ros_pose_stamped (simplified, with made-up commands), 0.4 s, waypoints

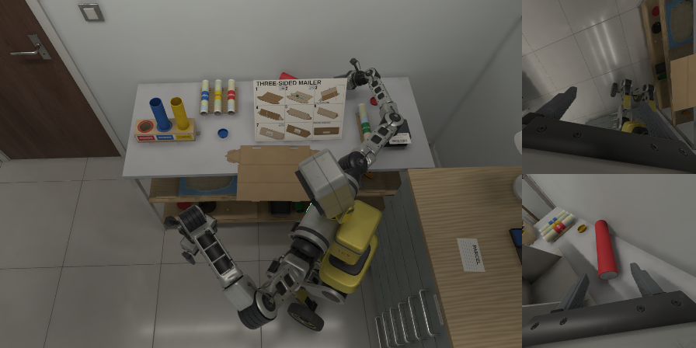R 342 -725 112, 82 8 -57, -2 -98 -17, 74. L 328 347 379, 0 0 -100, 0 -100 0, 110. Base. Camera -27 580 1508, 25 -42 -87, -86 -51 0
right_pose: {position: {x: 0.3420, y: -0.7252, z: 0.1115}, orientation: {x: -0.883, y: 0.050, z: -0.461, w: 0.072}}
right_gripper: {position: 0.0742}
left_pose: {position: {x: 0.3280, y: 0.3466, z: 0.3792}, orientation: {x: 1.000, y: 0.000, z: 0.000, w: 0.000}}
left_gripper: {position: 0.1100}
base: {forward: 0.0000, left: 0.0000, turn_left: 0.000}

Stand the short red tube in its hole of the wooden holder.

right_pose: {position: {x: 0.3699, y: -0.7060, z: 0.0644}, orientation: {x: -0.883, y: 0.050, z: -0.460, w: 0.072}}
left_pose: {position: {x: 0.3280, y: 0.3468, z: 0.3792}, orientation: {x: 1.000, y: 0.000, z: 0.000, w: 0.000}}
base: {forward: -0.0001, left: 0.0000, turn_left: 0.000}
